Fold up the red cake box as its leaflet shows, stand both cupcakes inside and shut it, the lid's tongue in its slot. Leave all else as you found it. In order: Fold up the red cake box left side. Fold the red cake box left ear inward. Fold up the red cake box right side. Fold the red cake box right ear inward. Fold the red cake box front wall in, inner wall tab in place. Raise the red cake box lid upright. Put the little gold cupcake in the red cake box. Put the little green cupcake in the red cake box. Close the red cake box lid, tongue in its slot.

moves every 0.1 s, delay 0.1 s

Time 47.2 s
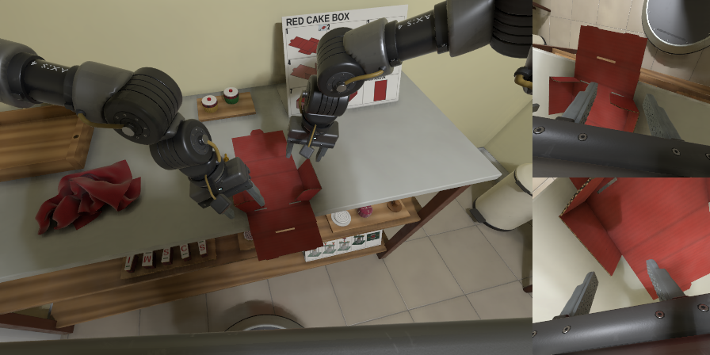C554 R529625359493598516400492505070e581522328 L493619314542591497410541488065e406535320

R501521503506482495500e502522505 L508511451500523498500
R498526501503490498500e497525506 L508511465497512499500
R496523500 L504505486
R496514499
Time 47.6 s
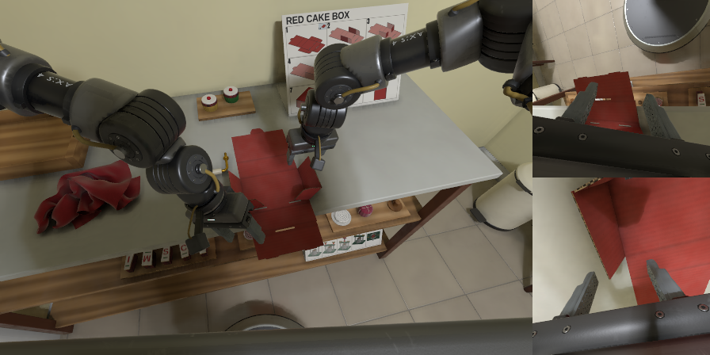C554 R529633360494597523403499478070e581530330 L494622297540591486412542522065e410538322

R498505499
R499500499501500500500
hold
L500500500
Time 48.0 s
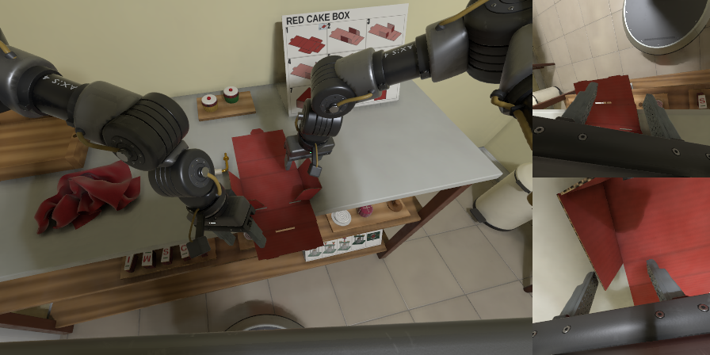C554 R528635360494597523403499478070e581532330 L494622297540591486412542522065e410538322

hold
hold
hold
R500499499 L500500499
hold
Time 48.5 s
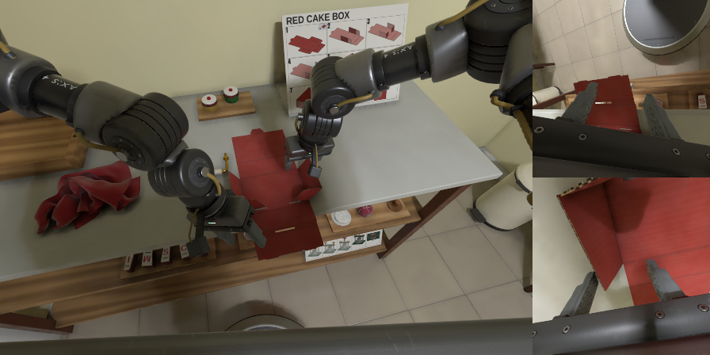C554 R528635360494597524403499477070e580532330 L494622297540591486412542522065e410538322

L500500499
L500500499
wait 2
R500500500500500500460
R500500500500500500460
R500500500500500500460
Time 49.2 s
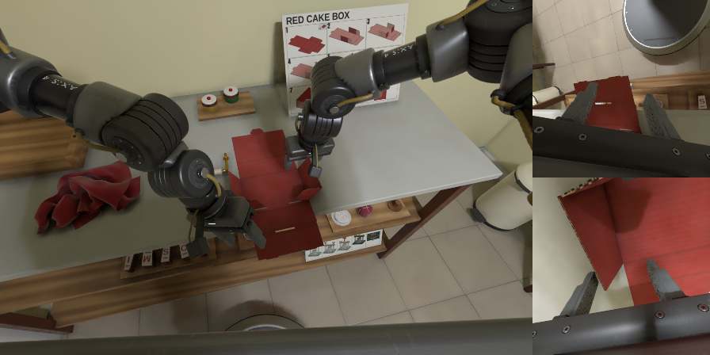C554 R528635360494597524403499478070e580532330 L494622297540591486412542522065e410538322

R500500500500500500460
R500500500500500500460
R500500499500500500462
hold
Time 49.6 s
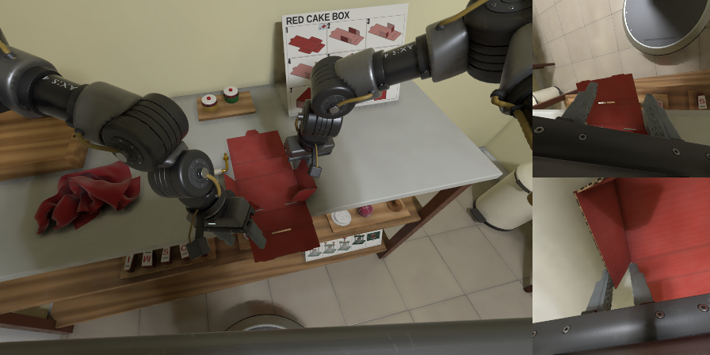C554 R528635360494597523403499478017e580532330 L494622297540591486412542522065e410538322

hold
R503505501497500498500
R502504502493500498500
R502504504488500496500
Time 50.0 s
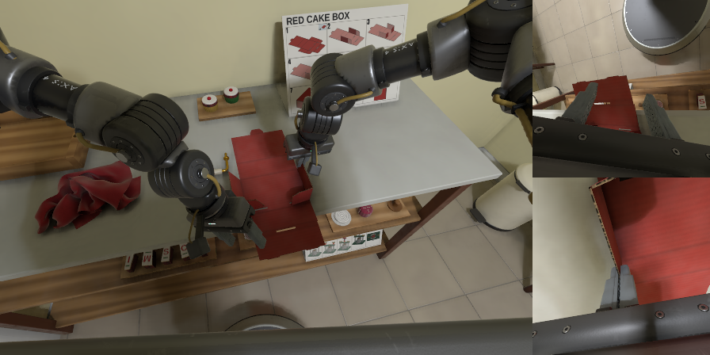C554 R527634360494597522403499477001e580531331 L494622297540591486412542522065e410538323

R501504505483500495500
R501505506478500494500
R501505507476500493500
R501506507478500494500
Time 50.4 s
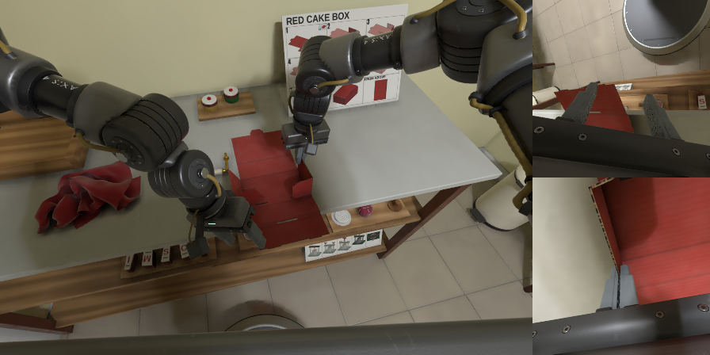C554 R527634363500600492403499477001e568533332 L494622297540591486412542522065e410538323

R500506506481501494500e444528499
R499505504487501496500e454525496
Re476516498
hold
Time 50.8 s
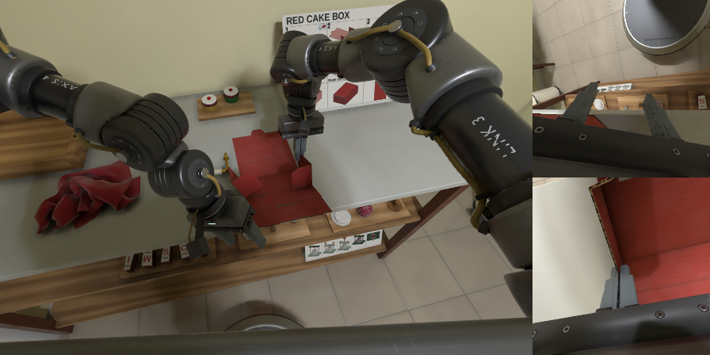C554 R527634364505596472402499478001e551541330 L494622297540591486412542522065e411538322

hold
hold
R499502501 L503498506503498500500
R499501502 L504493514505497501500
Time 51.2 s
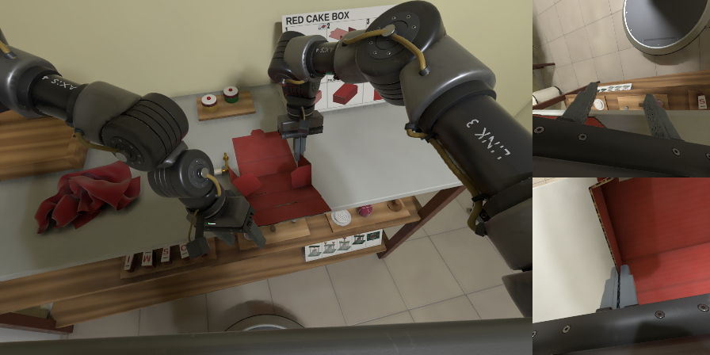C554 R527634364506596473402499478001e550541331 L494622297540591487412542522065e411538323

R499500502 L500482528507497501500
L493473541507497502500e490469492
L489473548506497501500e485470489
L488482549505497501500e486481491
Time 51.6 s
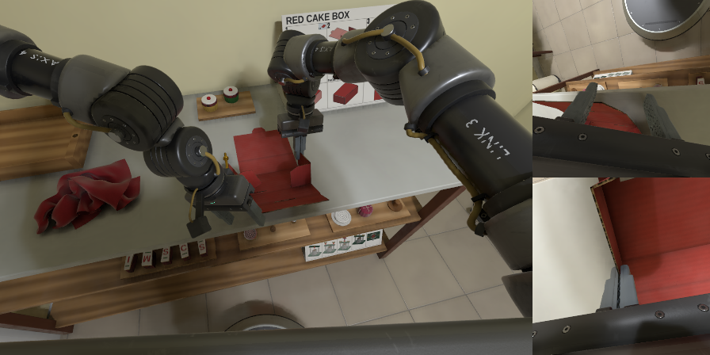C554 R527634365506596474402500479001e550541330 L493614309539592496411539522066e409531321

L488499546503498501500e489500496
L488511541
L490515529
L492513517
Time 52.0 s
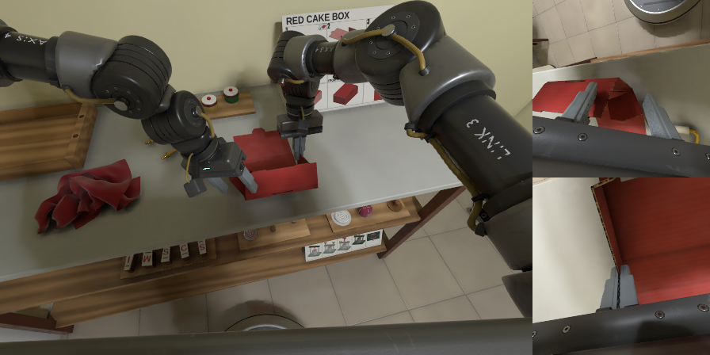C554 R527634365506596474402500479001e550541330 L488615327538592500410538522065e404530319

L495514509
L498515503
L502504489499500500500
L506491474
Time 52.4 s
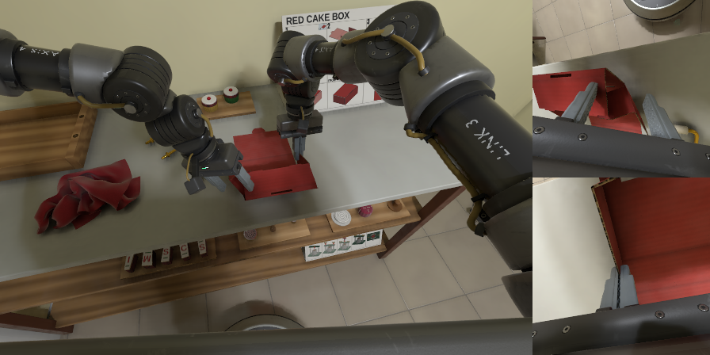C554 R527634364505596474402500479001e550541330 L487619327539592499410538522065e403533319

L509493461498501500500
L510506457496502500500e510504504
L507522472496502499500e508517505
R501501500 L502528494497501499500
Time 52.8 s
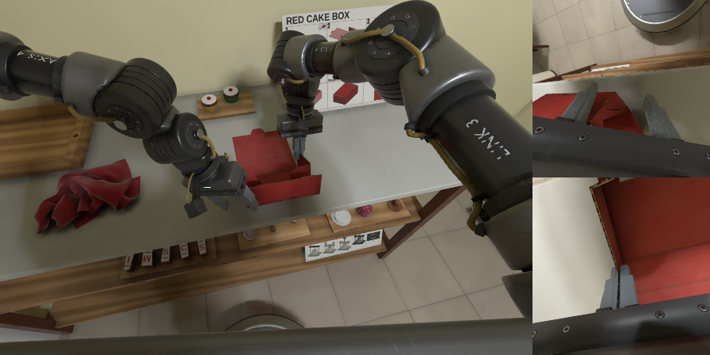C554 R527633365505596474402500479001e550541331 L490618314539592496410539522065e405532320

R501501499502500501500 L497518511497501499500
R501501498506500501500 L496503517496501499500
R502501495512500503500 L498500514497501499500
R503501493518499504500 L501508509497501500500
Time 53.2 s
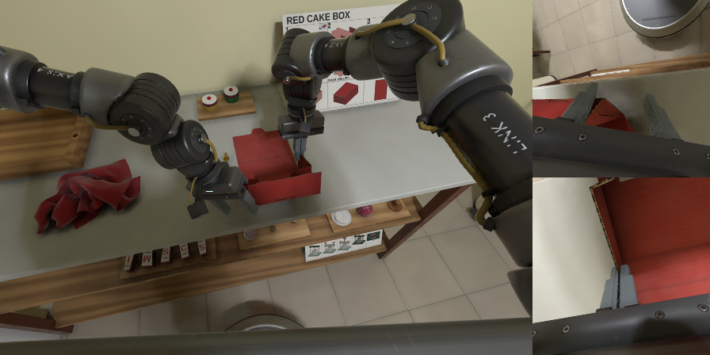C554 R527634364505598479402500479001e555539331 L490624317540591491411541522065e405538320

R503501492521499505500 L504517506498501500500
R502502492522499506500 L505521506498501500500
R501502492520499506500 L505521506498500499500
R500502492516499505500 L506519507498500500500
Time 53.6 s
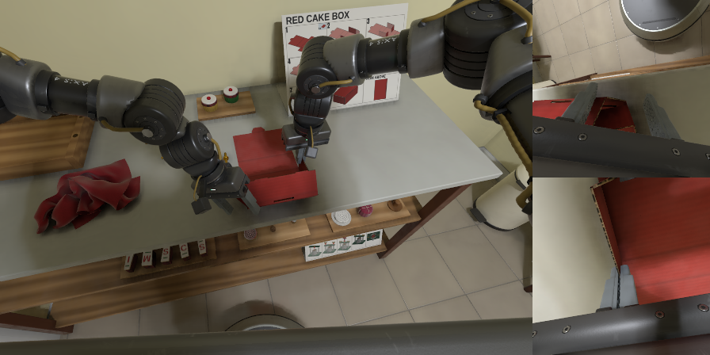C554 R528633361497599514402500478001e579535331 L491631320541590486412543522065e406544321

R500502494510500503500 L509513508499500500500
R500502496504500502500 L512506508
L513498508
L512493508
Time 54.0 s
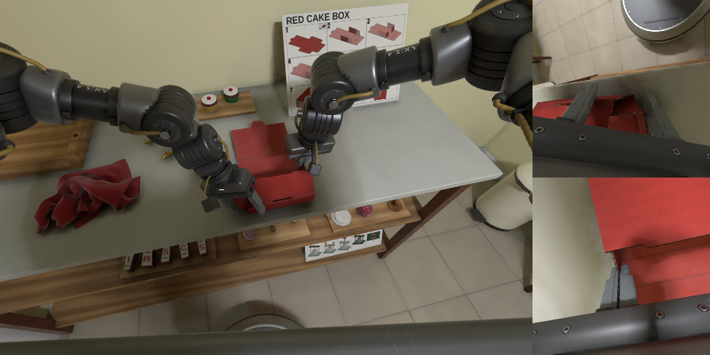C554 R528633360494597524402500478001e583535331 L494634322541590485413543522065e409547322

L507490508
L502489508
L499492509500500500500
R500501499500499500500 L498495511
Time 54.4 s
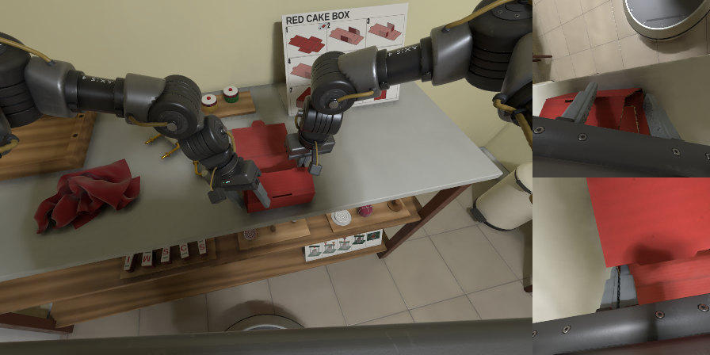C554 R528634360494597523402499478001e583535330 L497631325540590485412543522065e412545323

L497498511
L497500510e500497500
L498502508e501499500
L499505506e501501501
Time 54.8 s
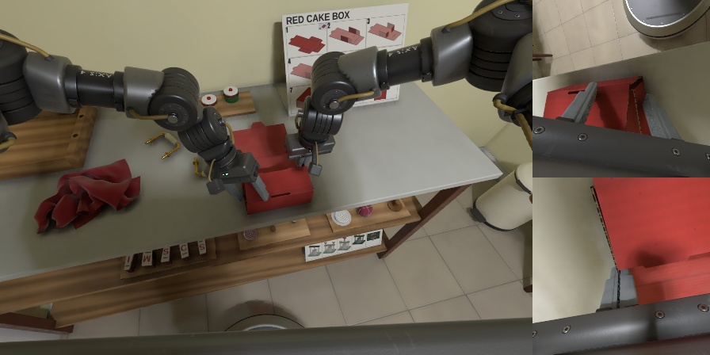C554 R528634360494597523402499478001e583535330 L496630330541590485412543522065e412543323

L500506503e501503501
L500506501e501502501
L500506500
L500506500
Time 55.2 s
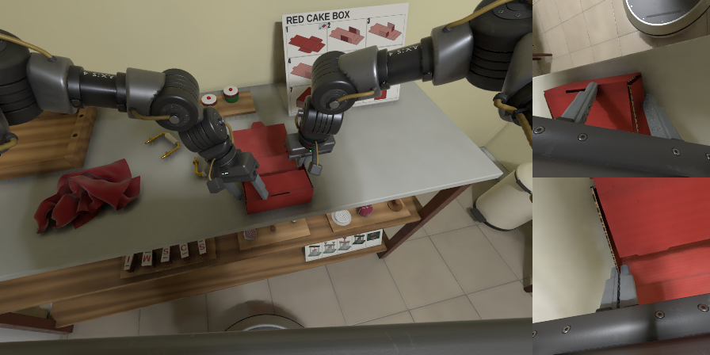C554 R528633360494597523402499478001e583535330 L496632331541590485413544522065e413544323

hold
hold
L499502500
L499499501500501501500
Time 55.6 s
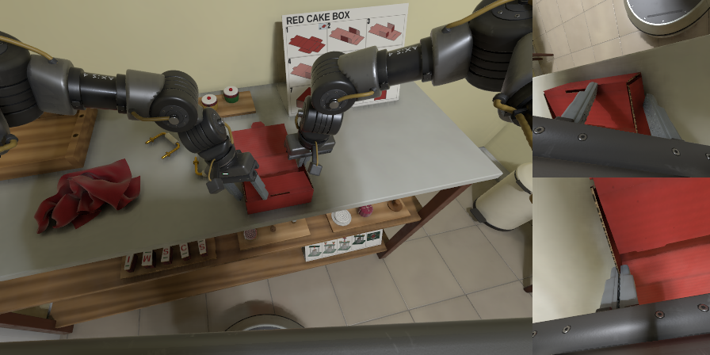C554 R528633360494597523402499478001e583535331 L496632331542590485413544522066e412544323

L498498503
L498498505
L498501505500500501500
L499503503
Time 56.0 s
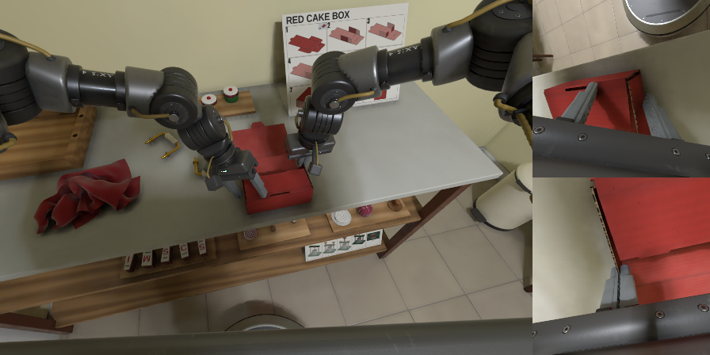C554 R528633360494597523402499478001e583535330 L495631332541590484413544523065e412544323

L500505501
L500505500
L500505501
hold
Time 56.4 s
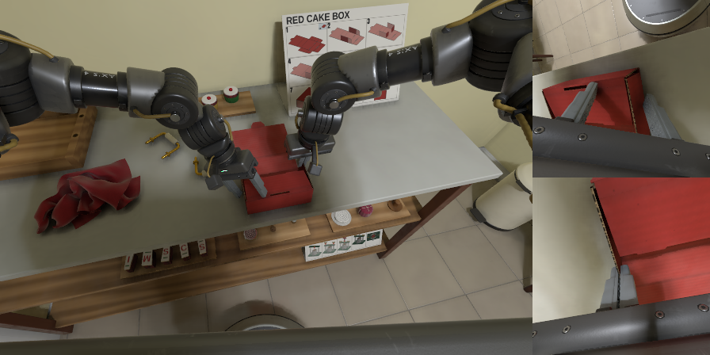C554 R528633360494597523402499478001e583535331 L495632332541590484413544523066e413544324

hold
hold
R500499500500500500540
R500497500500500500540
R500492500500499500540
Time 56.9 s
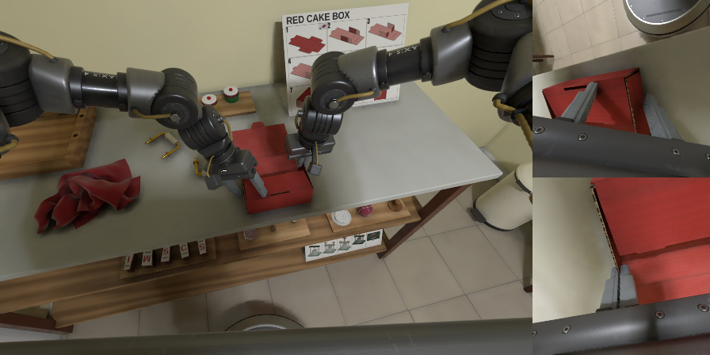C554 R528633360494597523402500478001e583535331 L495632333542589484413545523066e412544323

R500486499499501501531
R500479495497509502500
R500475490494519504500
R499482486491527506500e503491498
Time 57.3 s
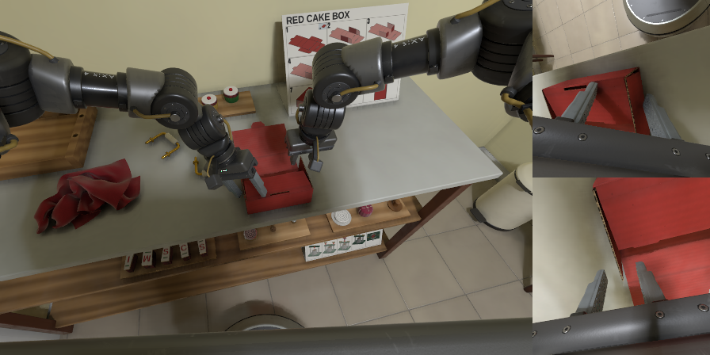C554 R528627358494597522401497486042e585530330 L495632333542589484413544523066e412544323

R498492483489532507500e505498499
R498499481488534507500
R497500481487534507500
R498500481487534507500 L500504499
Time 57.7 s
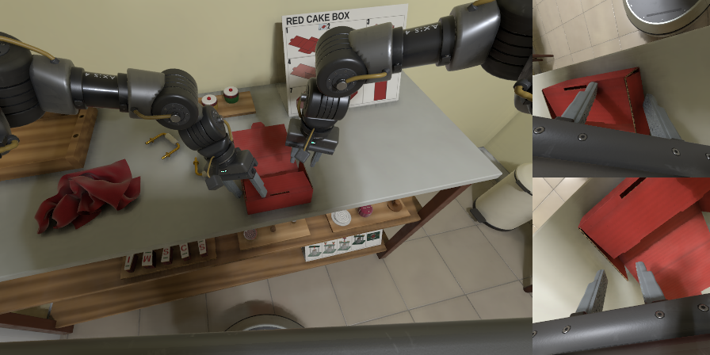C554 R527624351492599510405489530042e588531329 L495633333542589484413544523066e413545323

R497500481488534507500
R497500481488534507500
R496500481488534507500
R497500481488534507500e521512496
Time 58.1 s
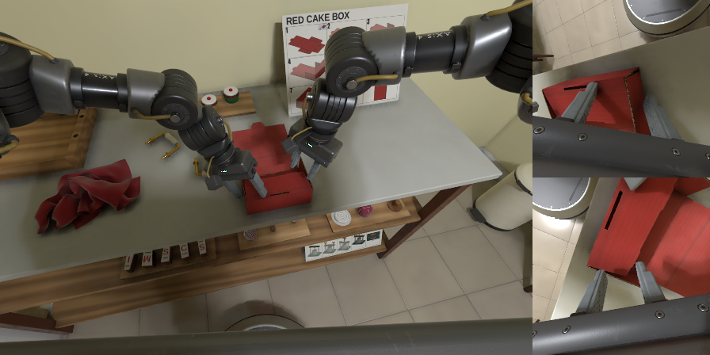C554 R526624344485599500427489567042e592535329 L495633333542589484413544523066e412545323

R497503481488533507500e522514495
R497512483490530507500e518520494
R497522485491525506500
R499526491494515504500
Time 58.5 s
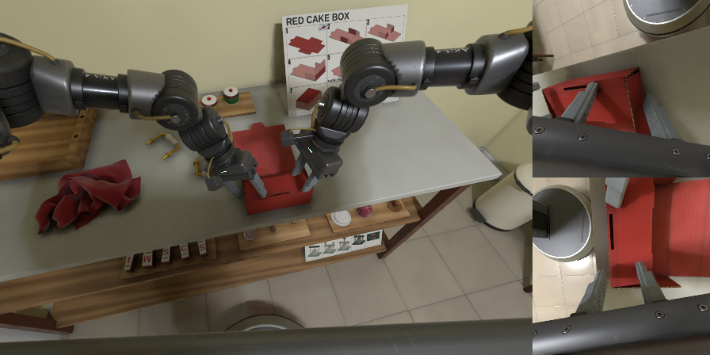C554 R525627336472596494470497595042e602545327 L495633333542589484413545523066e412545324

R500526496
R500526499500501500500
R501525499
R501517499
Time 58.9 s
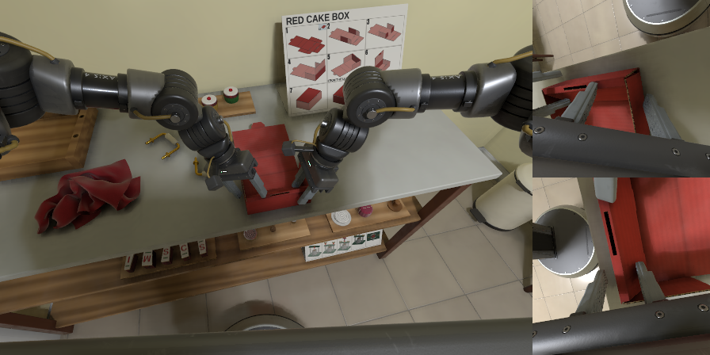C554 R524636334470595494479500598042e602552326 L495633333542589484413544523066e412545324

hold
R500502500
hold
hold
R500501500499500500465
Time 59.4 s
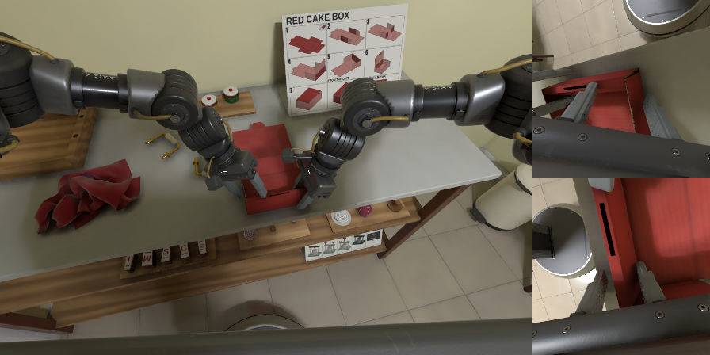C554 R524639334470595494479500598042e602554326 L495633333542589484413544523066e412545323

hold
hold
hold
R500500500500500500500
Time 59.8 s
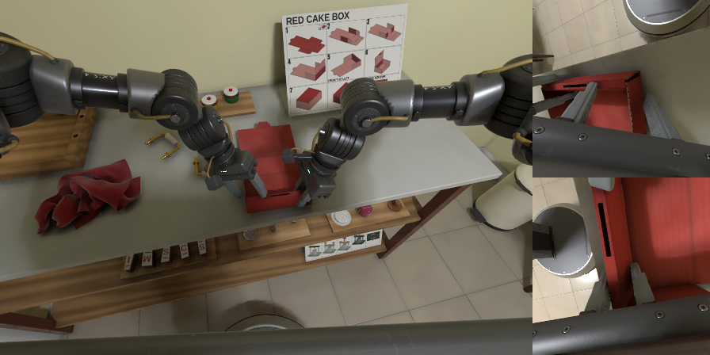C554 R524639334470595494479500598025e602554326 L495632333542589484413545523066e412545324

hold
L499506501
hold
hold
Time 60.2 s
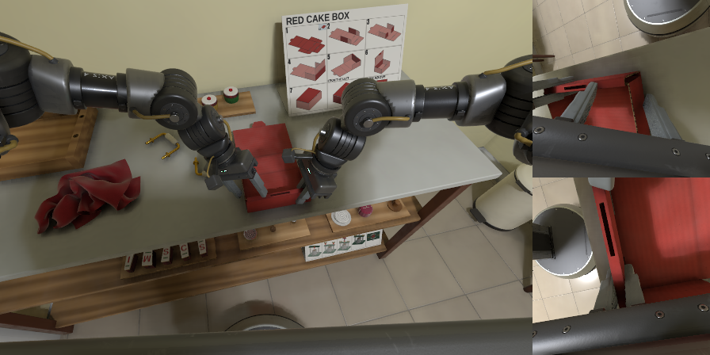C554 R525639334469595494479500598011e603554326 L495632333542589484414545523066e412545324

R499502501 L499507500
R499502501500499499515 L499509500
L499510500
L499511500
L499511501
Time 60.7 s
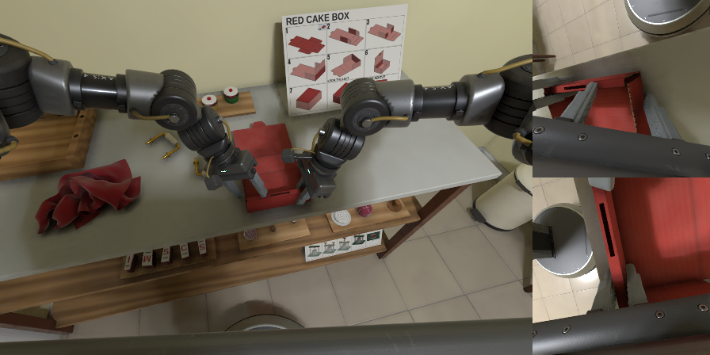C554 R524639334470595494479500598026e602554327 L495632333543589484414546523067e412545324

R501501502500500500487 L499511501
hold
hold
hold
